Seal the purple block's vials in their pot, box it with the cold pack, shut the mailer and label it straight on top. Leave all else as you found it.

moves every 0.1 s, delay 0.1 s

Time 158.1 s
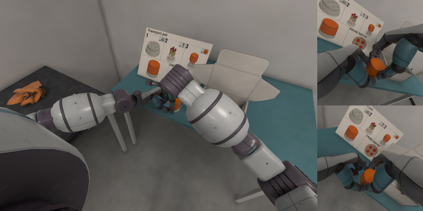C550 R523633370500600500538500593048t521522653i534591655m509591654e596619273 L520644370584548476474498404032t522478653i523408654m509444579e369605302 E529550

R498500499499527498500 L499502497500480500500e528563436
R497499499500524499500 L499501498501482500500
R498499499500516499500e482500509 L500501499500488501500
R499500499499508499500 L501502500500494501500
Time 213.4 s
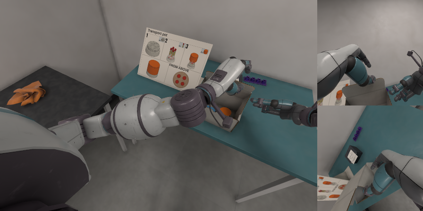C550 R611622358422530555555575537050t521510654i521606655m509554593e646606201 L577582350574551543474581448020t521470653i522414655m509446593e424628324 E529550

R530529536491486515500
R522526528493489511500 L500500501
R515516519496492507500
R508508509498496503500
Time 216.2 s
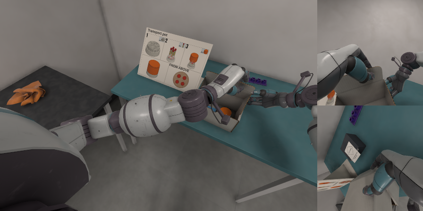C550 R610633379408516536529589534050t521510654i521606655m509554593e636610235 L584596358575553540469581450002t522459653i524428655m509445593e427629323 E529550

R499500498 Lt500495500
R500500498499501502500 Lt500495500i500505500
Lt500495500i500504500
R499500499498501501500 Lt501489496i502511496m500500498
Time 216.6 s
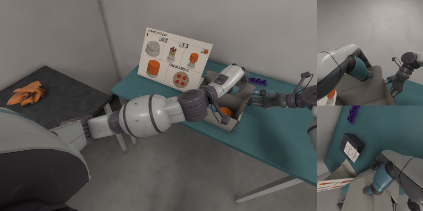C550 R610633379408515537527591532050t521510654i521606655m509554593e636610235 L584596358575553540469581450000t522454654i524432656m509445593e427629323 E529550

Lt502477490i504523489m500501496
R499500499499500501500 Lt504467484i506531483
L499501499504500498500m500500496
L499502498508500495500t500469486m500500496
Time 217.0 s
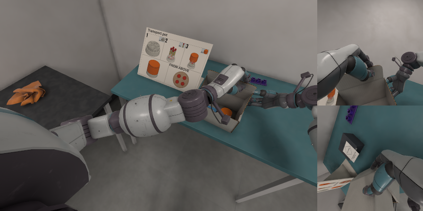C550 R609633378408514537526592530050t521510653i521606655m509554593e636610235 L584596359575552540470582451000t523451653i528434654m509446589e426630322 E529550

L498505496514500491500m500500496
L497505495517500489500m500500496e504538445
L497507495517500489500e509539439
L498505496515500491500t504470486m500500496e517537435
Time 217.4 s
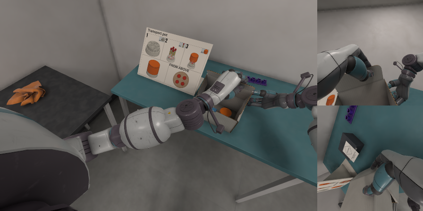C550 R609633378408514537526592530050t521510654i521606655m509554593e636610235 L583597357580536548479591465000t522451652i525433654m509446584e427639310 E529550

L499505497513500492500e529539423
L499508498511499494500i505531485m500500497e521526445
L498510497509499495500m500499498e500505487
L498506497509500494500e486491517
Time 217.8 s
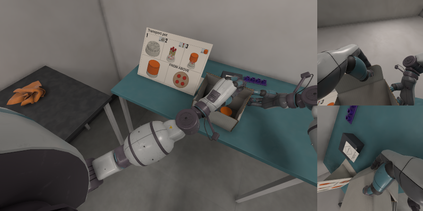C550 R609633378408514537526592530050t521510654i522607655m509554593e636610235 L582599357582521553488597480000t522451652i525433655m509446580e433651287 E529550

L497504496509500494500e482485528
R499501500500500499500 L497508495510500493500e481481535
Ri499498500 L497511494512500492500e483479538
R500500499501499500500 L497513493511501493500e488483530
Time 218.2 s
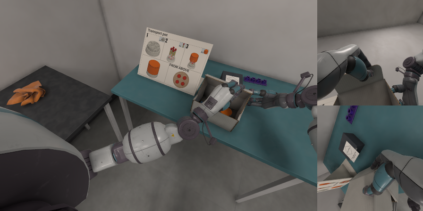C550 R609633378408515537527591531050t521510653i522607655m509554593e636610235 L582602355583508555496600491000t522450652i526433655m509445580e428647295 E529550

R500500500501499500500i499498500 L497512494t504471487i505532484m500499499
L498512495
L498513497
Ri500497500 L498514498
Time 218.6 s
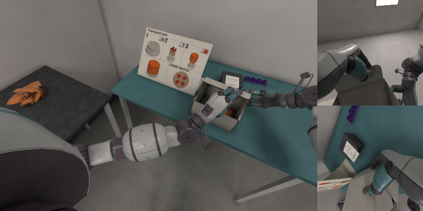C550 R609633379408515536527591532051t521510653i521608655m509554593e636610235 L580607352584500555501600499000t522450652i526433655m509444579e423643301 E529550

R500500499500500500500 L500515499501500500500
R500501500 L501515502
Ri499495500 L503515504
Ri499495500 L503515504
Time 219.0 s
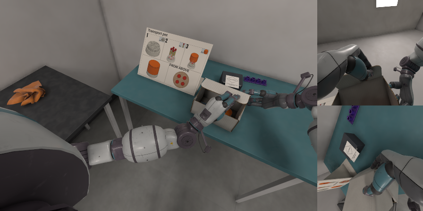C550 R610634379408515537528591532051t521510653i522608655m509554593e636610235 L580611352584499554501600500000t522450652i526433655m509444579e423642302 E529550

Ri499495500 L503514505
Ri499495500 L503512505
L503509505
Ri499494500 L503507505
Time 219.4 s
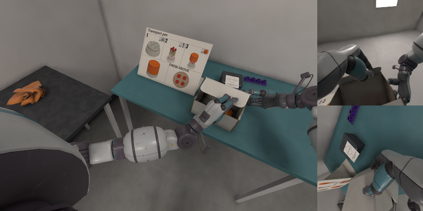C550 R610634379408515537528590532051t521510653i522607655m509554593e636610235 L580616352584499554501600500000t521451653i526435654m509444579e423642303 E529550

hold
L502502503t506469486i505529485
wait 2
R499500499501499499500i498493500 L500501502497501503500t505478491i504521490
R499500499502498498500 L498501501495503504500t501493498i501506498
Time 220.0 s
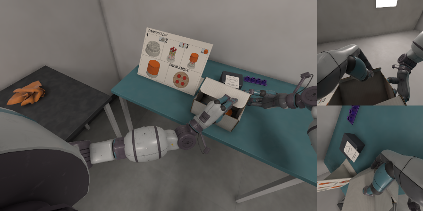C550 R610634379408515537528590532051t521510653i522607655m509554593e636610235 L581617353584499554501600500000t521452653i525435654m509444579e424642303 E529550

L498502500495503504500t501500500i500499500
R499499499 L499504501
L500504501t501500500i501500500
L501504501499500501500i501500500
